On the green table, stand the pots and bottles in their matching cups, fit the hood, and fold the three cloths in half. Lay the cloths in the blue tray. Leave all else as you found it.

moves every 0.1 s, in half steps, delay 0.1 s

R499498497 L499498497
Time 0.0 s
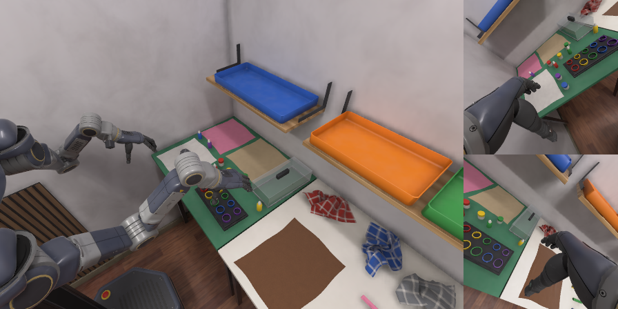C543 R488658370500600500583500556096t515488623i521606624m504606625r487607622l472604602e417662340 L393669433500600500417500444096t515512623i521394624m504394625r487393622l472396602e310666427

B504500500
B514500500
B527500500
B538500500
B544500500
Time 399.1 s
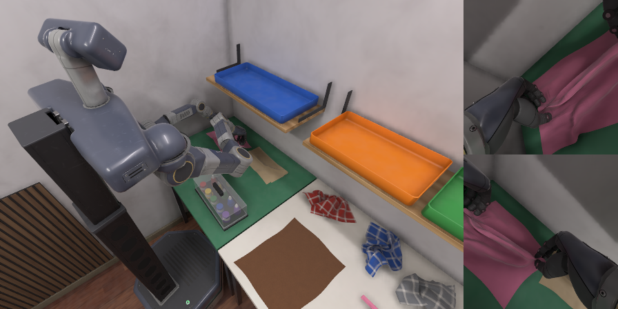C543 R495714498500600500577500564000t516542623i521555625m504554625r488550622l472552610e495657404 L469724540499600499414498449023t518477626i521440625m504440625r487440622l472439610e389672478

Li500504500m500504500r500506500l500506500
Li500505500m500504500r500506500l500506500
Lt498494499i500505500m500505500r500506500l500506499
Li500505500m500505500r500506499l500505499
Li500506500m500505500
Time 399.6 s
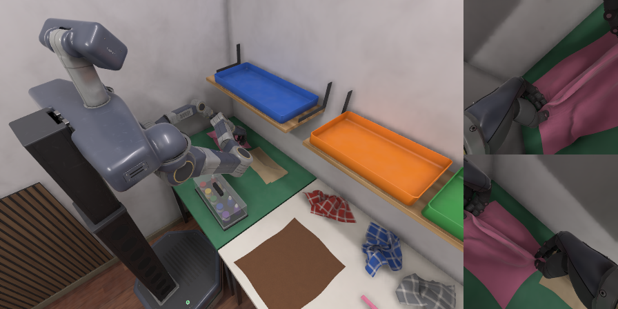C543 R495714498500600500577500564000t516542623i521555625m504554625r488550622l472552610e495657404 L470724541500600500414500449009t515470625i522445626m504446625r487450622l472449609e389672478

Li499504500m500505500
Li499501499m500505500
Lt501490498i499507497m500501499
Lt501483496i499511496m500502498
Lt502479493i499509496m500504497
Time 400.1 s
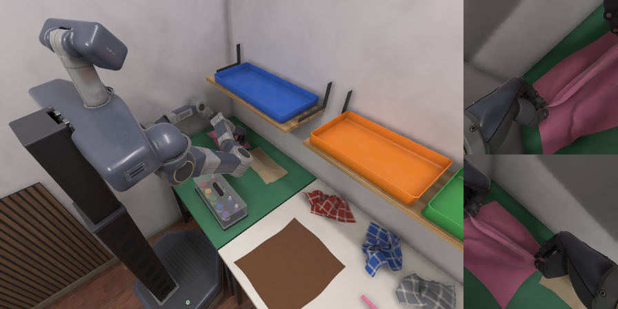C543 R495714498500600500577500564000t516542623i521555625m504554625r488550622l472552610e495657404 L470724541500600500414500449000t515467624i521453625m504451625r487453621l472451609e388672477

Lt502479493m500505498
Li499509496
hold
Li500510496m501505498
hold
hold
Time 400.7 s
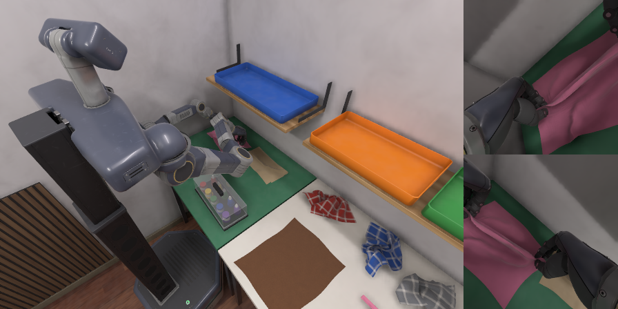C543 R495714498500600500577500564000t516542623i521555625m504554625r488550622l472552610e495657404 L469724541500600500414500449000t515465624i521451625m504451625r487453621l472451609e388672477

hold
Lt502480493
hold
Lm500506497
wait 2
R501498498 L497504496
R501496498 L497502496
R502494496 L496498496500498500500m501506498
R500492496 L496492496
R500490496 L496486496t501480493
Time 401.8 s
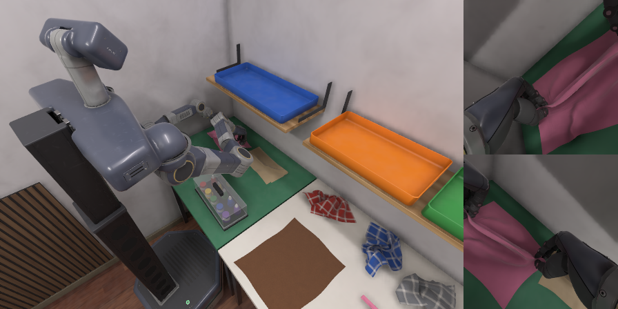C543 R496713498500600500577500564000t516542623i521555625m504554625r488550622l472552610e495657404 L469724541499600500414499449000t516465624i522451625m503452626r487453621l472451609e388672477

R500490496500498500500 L497482496t501480493i498512495
R503490495 L497482496
R503490495 L497482496501498498500m501506497
R503490495 L497482496t501480493
R501492494501500498500 L497482496
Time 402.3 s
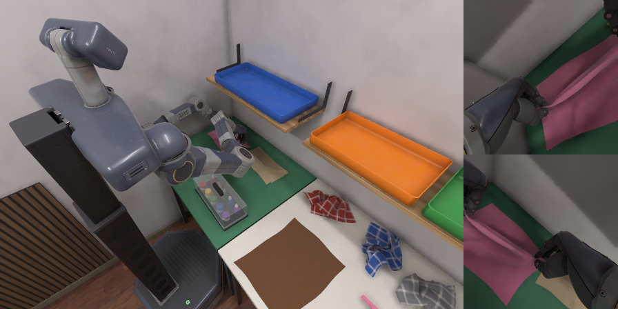C543 R496711498500600500576500565000t516542623i521555625m504554625r488550622l472552610e496656403 L468719540500600500415500448000t516464624i522451625m504453626r487453621l472451609e387673477

R501492494 L497482496
R501492494 L499482497500498500500
R501490494503498499500 L499482497
R501492494 L497482496501498498500
R503494495501500498500 L496482496
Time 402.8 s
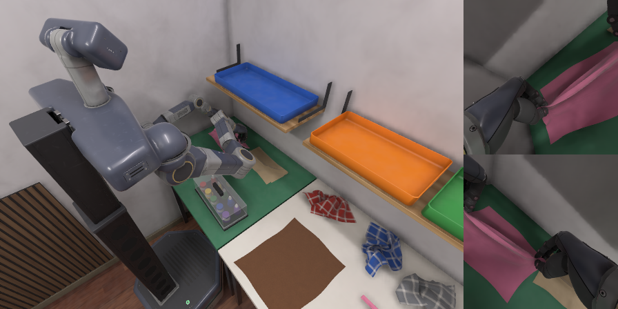C543 R496709497501600501576498565000t516542623i521555625m504554625r488550622l472552610e497656402 L468715540500600500415500447000t516464624i522451625m504453626r487453621l472451609e387673477

R500492496501500498500 L496482496501498498500
R500492496501500498500 L496482498
R501492494501500498500 L496482498
R501492494503500499500 L497482496503498499500
R501494494503500499500 L497482496
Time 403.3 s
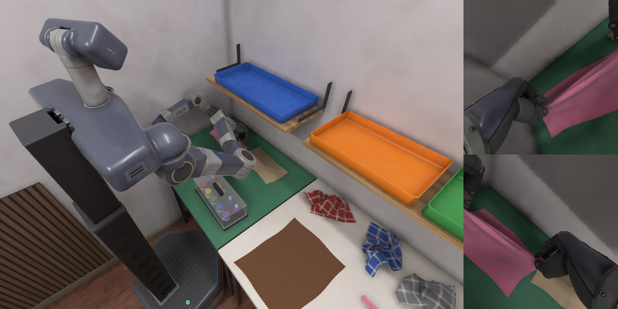C543 R497707496503600502576497565000t516542623i521555625m504554625r488550622l472552610e498656401 L467710539502600501416502446000t516464625i522451625m504453626r487453621l472451609e386673476

R503494495501500498500 L497486496
R503494495501500498500 L496488498501500498500
R502494496501500498500 L496490498
L496492498
R500498496 L498496499500498500500
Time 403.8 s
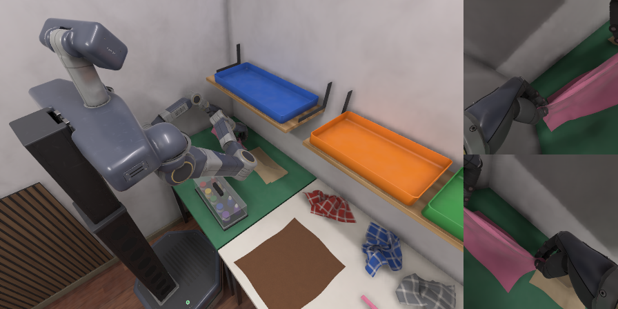C543 R497706496504600503576495565000t516542623i521555625m504554625r488550622l472552610e498657400 L467707539503600502416503445000t516464625i522451625m504453626r487453621l472451609e385674476

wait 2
L498498499
hold
R500496496 L498496499
R500494496501500498500 L496494498
R500492496 L495492497501500498500
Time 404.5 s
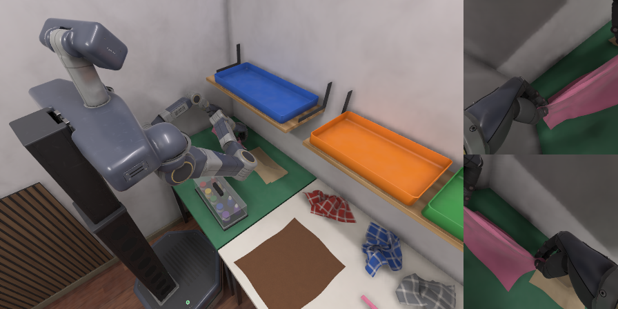C543 R497705495504600504575495565000t516542623i521555625m504554625r488550622l472552610e499657400 L467707539503600502417503445000t516464625i522451625m504453626r487453621l472451609e385674476

R498490495 L495490497
R496486494501502498500e506492501 L495486497
R496482494 L495482497503500499500
R496480494503500499500 L494480495504500497500
R493478492504500497500 L492478494
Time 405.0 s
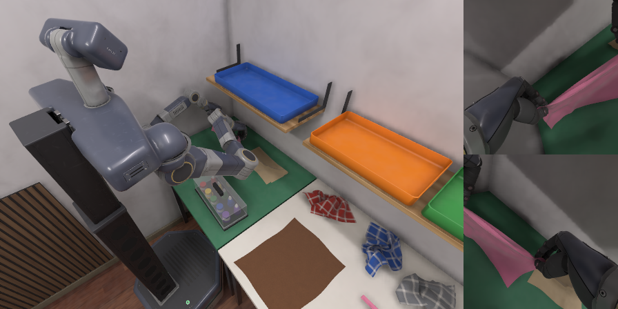C543 R496702495505600505576493565000t516542623i521555625m504554625r488550622l472552610e500656400 L466703538505600503417505444000t516464625i522451625m504453626r487453621l472451609e385674475

R490476488 L487476494501502498500
R488476487501500498500 L486474493502502496500
R487478487501500498500 L481478488
R481480484501500498500 L479482485503500499500e485506495
R478486482 L477486484
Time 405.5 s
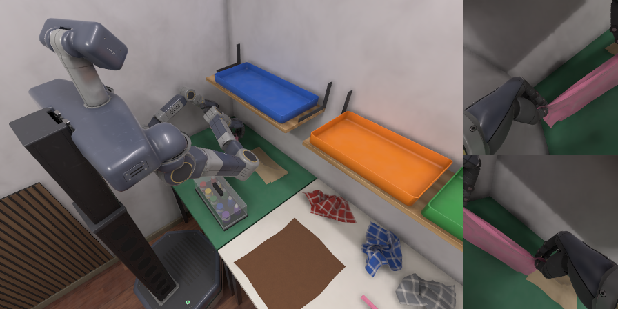C543 R493696493507600507575490565000t516542623i521555625m504554625r488550622l472552610e500656399 L463697536507600504417508445000t516464625i522451625m504453626r487453621l472451609e382676474

R477492479 L475490483
R475496478 L473494482
R474496480 L471496481
R474496480e500500500 L471496481
R474496480 L473496482
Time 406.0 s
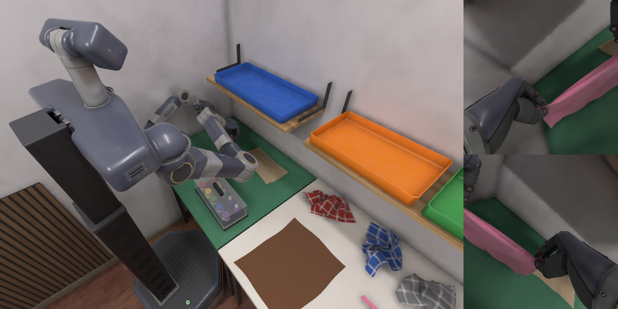C543 R486694488508599507575490565000t516542623i521555625m504554625r488550622l472552610e500657398 L456695531507600505417509445000t516464625i522451625m504453626r487453621l472451609e378679469

R475496478 L473496482499500502500
R474496480 L473496482
R474496480 L473496482
R474496480 L472496484
R476496481 L475496483
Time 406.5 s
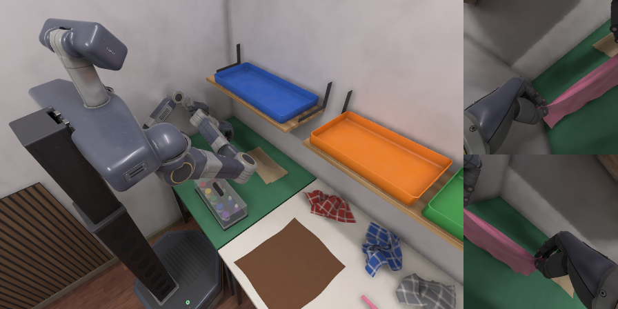C543 R479693483507599507575490565000t516542623i521555625m504554625r488550622l472552610e499659398 L449694527507600505417508445000t516464625i522451625m504453626r487453621l472451609e375682464

R479496483 L477496484
R481498484499500502500 L478496487
R481498484 L479496487
R483498485e501498503 L481496488
R484496487 L483498489499500502500
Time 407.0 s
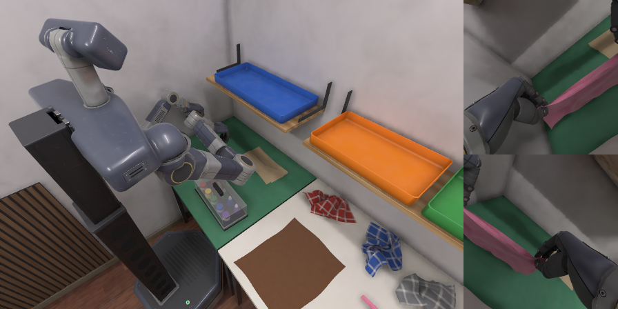C543 R473692479507600507575491565000t516542623i521555625m504554625r488550622l472552610e497660397 L443694523507600504417508445000t516464625i522451625m504453626r487453621l472451609e373684459

R488496489 L487498491
R489498490 L488498492
R491498491 L488498492
R493498492 L490496493
R495498493 L494498495
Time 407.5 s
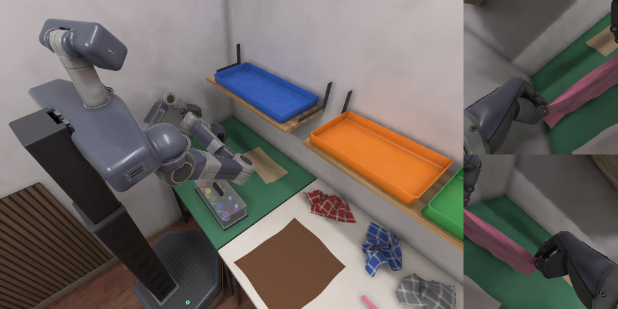C543 R470692477507600507575491565000t516542623i521555625m504554625r488550622l472552610e497660398 L440693521506600504417507445000t516464625i522451625m504453626r487453621l472451609e372684456

R496498494 L495500497
hold
hold
L498498499
hold
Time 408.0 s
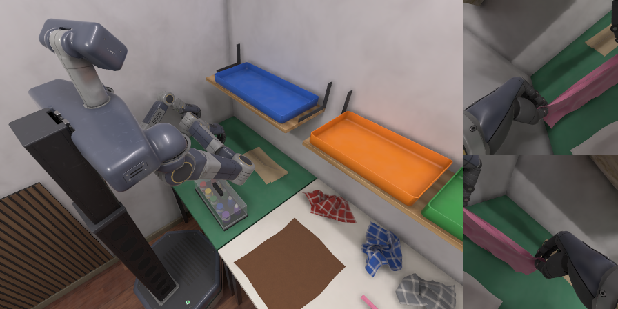C543 R469692477507600506575491565000t516542623i521555625m504554625r488550622l472552610e496661398 L439693520506600504417507445000t516464625i522451625m504453626r487453621l472451609e372685455

hold
hold
hold
hold
hold
R503502499 L500500500
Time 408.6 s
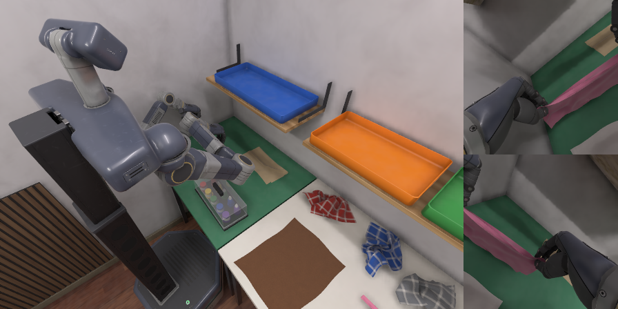C543 R469692477507600506575491565000t516542623i521555625m504554625r488550622l472552610e496661398 L439693520506600504417507445000t516464625i522451625m504453626r487453621l472451609e372685455

R504502500 L504500502
R508504502498500499500 L507502504
R510506503 L509504504
R512508504 L510506507501500498500
R515510505 L513506509
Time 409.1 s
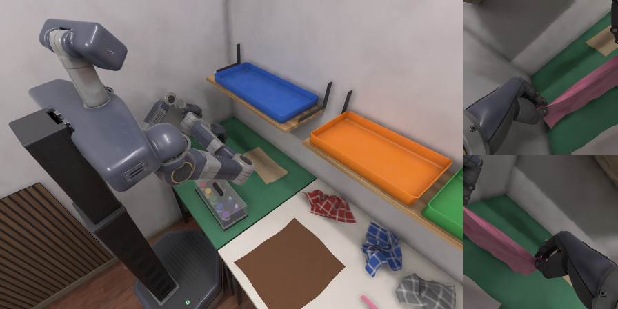C543 R471693478507600506575491565000t516542623i521555625m504554625r488550622l472552610e497660398 L441694521506600504417507445000t516464625i522451625m504453626r487453621l472451609e373684456

R517512506 L515508510
R517512506499500502500 L515510510503500499500
R514514507 L515510510
R514514507 L515510510
R515514505 L513510509
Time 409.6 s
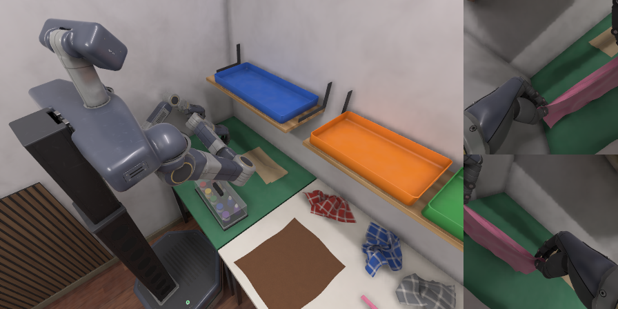C543 R475697480506600505575492565000t516542623i521555625m504554625r488550622l472552610e497661397 L445697524507600505417508445000t516464625i522451625m504453626r487453621l472451609e373684458

R515514505 L513512509
R515516505 L513514509
R515516505497500501500 L512514508
R515516505 L512516508499500502500
R513516506e504496500 L512516508
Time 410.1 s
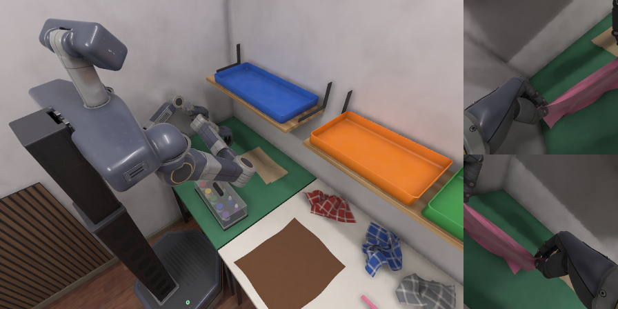C543 R479701483506600504575493565000t516542623i521555625m504554625r488550622l472552610e497661396 L449701527507600504417508445000t516464625i522451625m504453626r487453621l472451609e375683460

R513518505 L512516508
R515516505 L512516508
R515516505499500502500 L510514507
R513516505 L510514507
R513516505 L512516508499500502500
